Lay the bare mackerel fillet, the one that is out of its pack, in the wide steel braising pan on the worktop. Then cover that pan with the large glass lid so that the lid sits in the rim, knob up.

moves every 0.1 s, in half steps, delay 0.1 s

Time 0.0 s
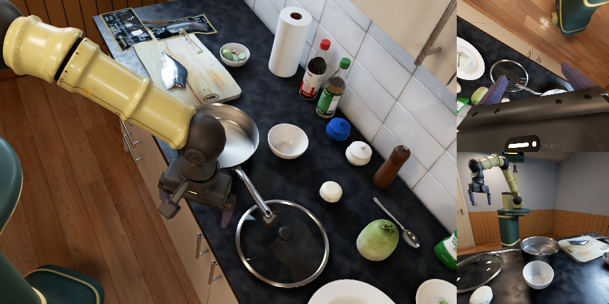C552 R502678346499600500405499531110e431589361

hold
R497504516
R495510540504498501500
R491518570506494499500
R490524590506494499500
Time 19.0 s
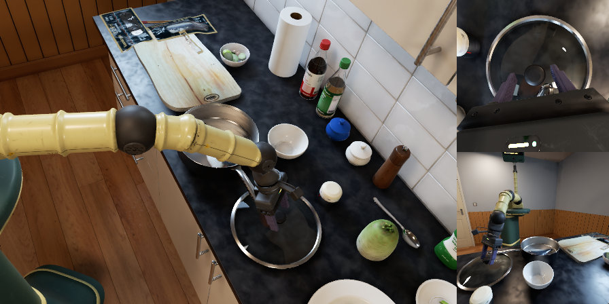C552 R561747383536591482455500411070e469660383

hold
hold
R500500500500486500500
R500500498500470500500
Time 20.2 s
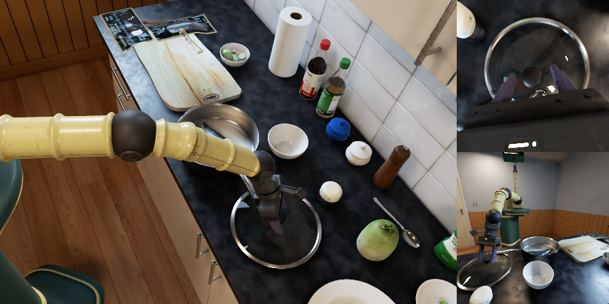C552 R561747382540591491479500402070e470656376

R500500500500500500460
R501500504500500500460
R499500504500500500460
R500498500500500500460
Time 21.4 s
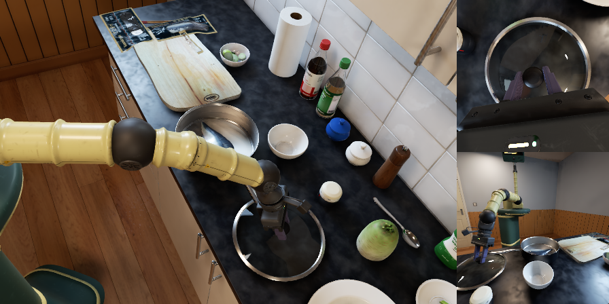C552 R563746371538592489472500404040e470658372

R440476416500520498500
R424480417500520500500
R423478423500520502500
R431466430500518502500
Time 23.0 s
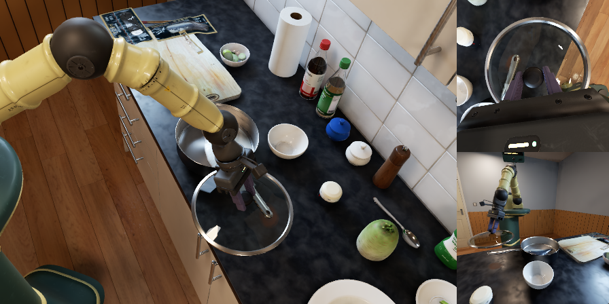C552 R533716380535591479450499413040e452612384

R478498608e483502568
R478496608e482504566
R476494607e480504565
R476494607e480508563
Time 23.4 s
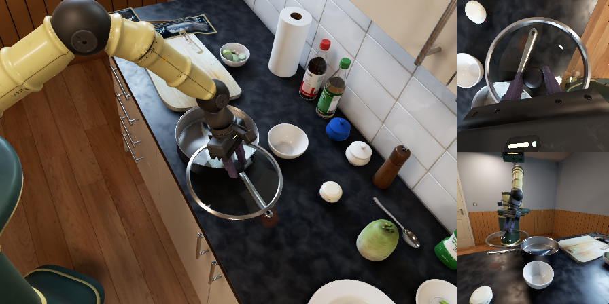C552 R528716403535592480450500413040e449613399

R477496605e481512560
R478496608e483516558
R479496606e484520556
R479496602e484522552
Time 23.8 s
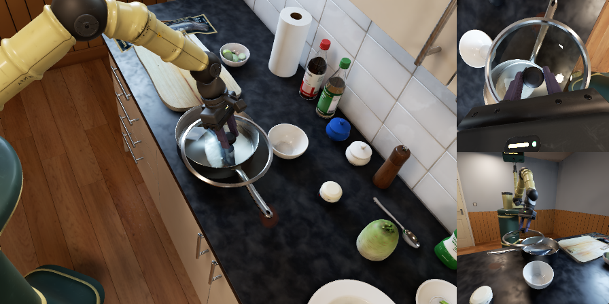C552 R523716426535592480450500413040e445615413

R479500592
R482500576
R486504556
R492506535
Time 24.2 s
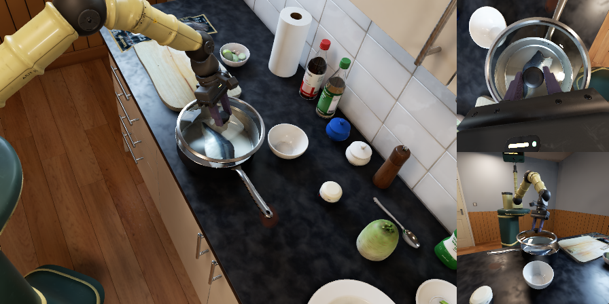C552 R519717445535592480450499413040e441621423

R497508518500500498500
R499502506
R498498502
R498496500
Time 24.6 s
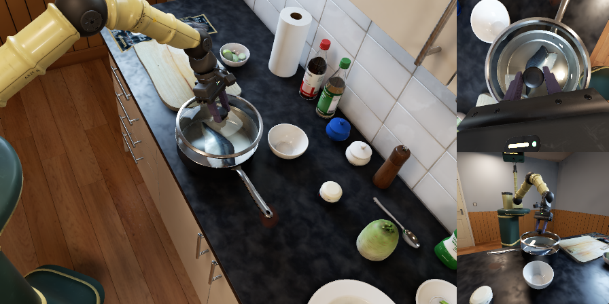C552 R519719449535591480450500413040e441623426

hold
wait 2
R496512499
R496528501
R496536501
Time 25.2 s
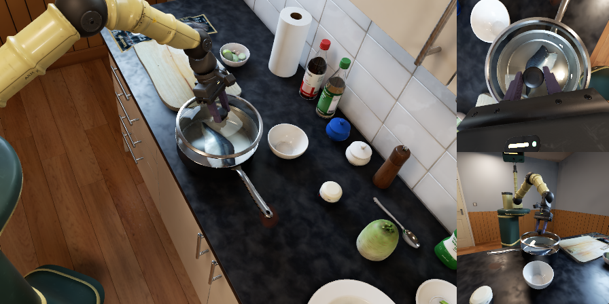C552 R519720449536591480450500413040e441624426

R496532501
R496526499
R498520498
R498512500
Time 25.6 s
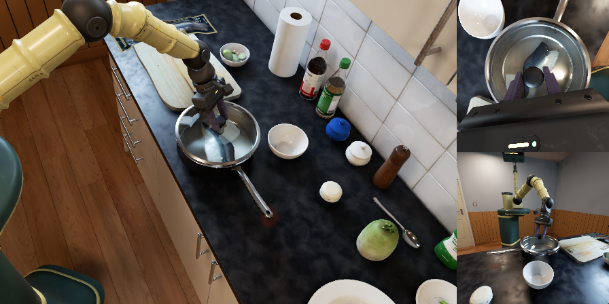C552 R518729449535591480450500413040e442629428

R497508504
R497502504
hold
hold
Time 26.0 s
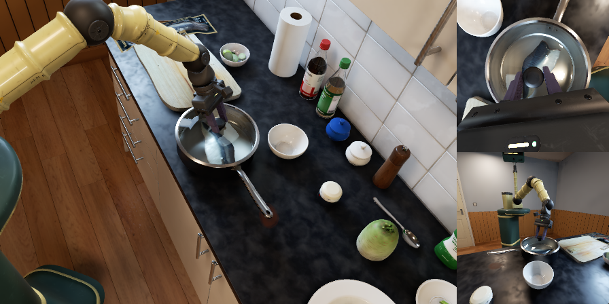C552 R518731449535591479451499413040e443631429

R500502500502500500540
hold
R501502496
hold
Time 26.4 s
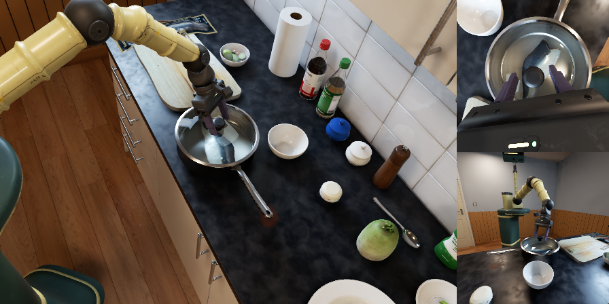C552 R518731449535591480451500413075e443631429

R498496498
R491474504
R482450511
R473426515
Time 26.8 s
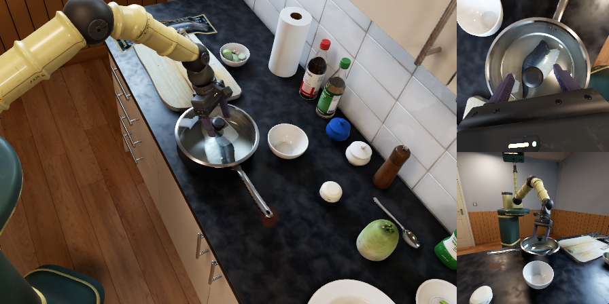C552 R517729449535591480451500413080e442629429

R468410517
R471406515
R475414512
R484436509
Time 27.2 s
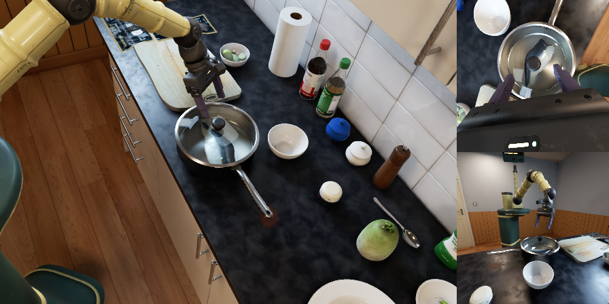C552 R511711453535591480451500413080e435616427

R491458506
R495478503
hold
hold
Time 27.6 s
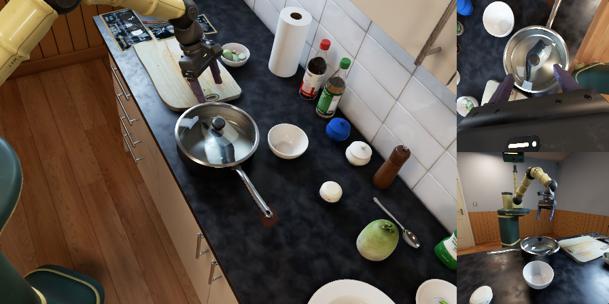C552 R509701454535591480451500413080e432611425

hold
hold
hold
R500500502
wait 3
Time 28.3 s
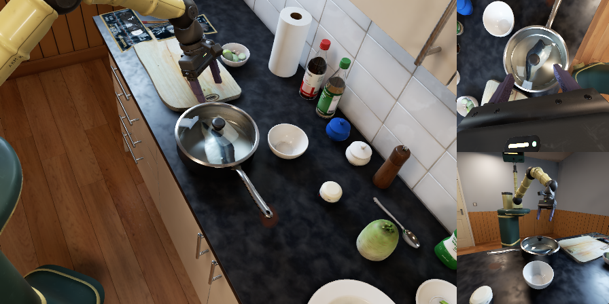C552 R509701454535591480451500413080e432611425

hold
hold
R498500498
hold
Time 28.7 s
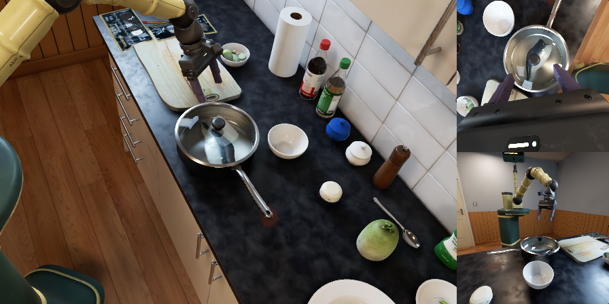C552 R509701455535591480451500413080e432611425

hold
R502500500500502500500
hold
R500498498
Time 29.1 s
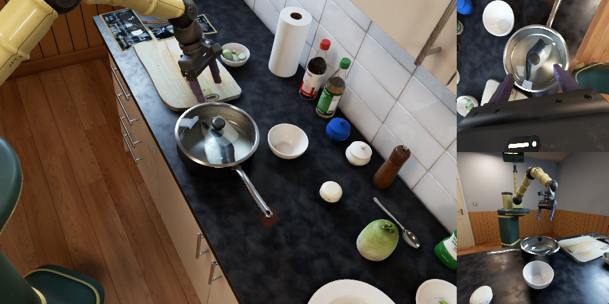C552 R508701455535591480450500413080e432611426

hold
hold
hold
hold
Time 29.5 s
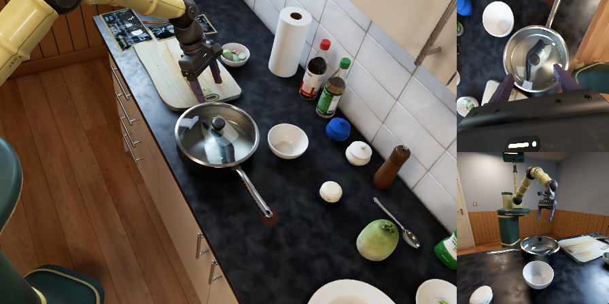C552 R509701454535591480450500413080e432611426

hold
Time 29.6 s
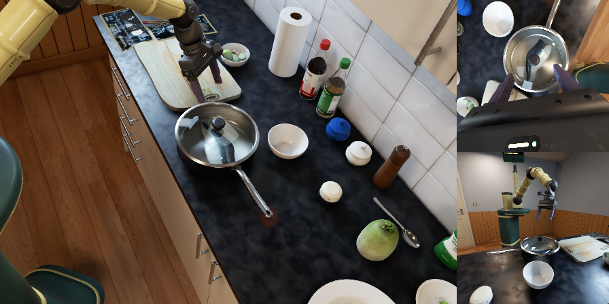C552 R509701454535591480450500413080e432611426

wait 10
R498498498
hold
hold
hold
hold
hold
R500500502
done
